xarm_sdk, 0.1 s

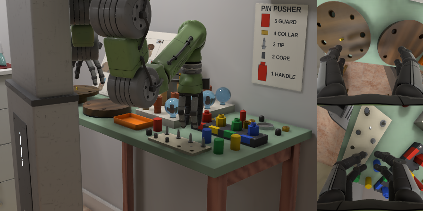R 300 -77 66, 1 0 -100, 73 68 0, 18, tips 18 -17 147, 18 17 147, -18 17 146, -18 -17 147. L 196 494 109, 0 0 -100, 34 -94 0, 126, tips 18 74 147, 18 -74 147, -18 -74 147, -18 74 147. Base. Camera -422 -1125 448, 49 84 -25, 86 -50 0
right.set_servo_cartesian([300.4, -77.1, 66.2, 179.8, 0.4, 132.9])
right.set_gripper_position(124)
right.move_thumb(18.2, -17.1, 146.7)
right.move_index(18.4, 17.4, 146.8)
right.move_middle(-18.4, 16.7, 146.5)
right.move_ring(-18.4, -16.7, 146.6)
left.set_servo_cartesian([195.5, 494.1, 109.3, -179.9, 0.0, 20.0])
left.set_gripper_position(850)
left.move_thumb(18.4, 74.0, 146.6)
left.move_index(18.4, -74.1, 146.5)
left.move_middle(-18.4, -74.1, 146.5)
left.move_ring(-18.4, 74.1, 146.5)
base.move(0.0, 0.0, 0.0)

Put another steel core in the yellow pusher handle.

right.set_servo_cartesian([259.3, -68.4, 49.6, 179.8, -0.1, 128.7])
right.set_gripper_position(123)
right.move_thumb(18.2, -17.6, 146.6)
right.move_index(18.4, 17.5, 146.8)
right.move_middle(-18.4, 17.1, 146.6)
right.move_ring(-18.4, -16.3, 146.1)
left.set_servo_cartesian([195.3, 494.1, 109.4, -179.9, 0.0, 20.0])
